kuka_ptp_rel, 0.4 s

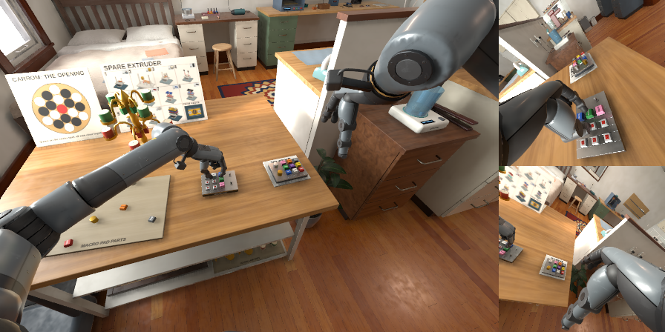R joints 59 70 -24 118 -110 97 -129, 493 -154 1142, 0 0 -100, 100 0 0, 96, tips 17 -13 122, 29 106 124, 6 107 125, -18 107 121. L joints 38 51 -41 95 80 -58 -25, 609 160 858, -2 -3 -100, -50 87 -2, 9, tips 17 -29 124, 25 -66 126, 6 -44 75, -13 -40 66. Torso joints 649. Camera 130 5 1405, 69 5 -72, 7 -100 0

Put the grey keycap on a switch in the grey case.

R: PTP_REL {A1 -0.09, A2 0.07, A3 0.06, A4 0.11, A5 0.03, A6 -0.03, A7 0.04}
L: PTP_REL {A1 0.28, A2 0.74, A3 -0.14, A4 0.77, A5 0.23, A6 0.03, A7 0.82}
L: GRIP(8.8)
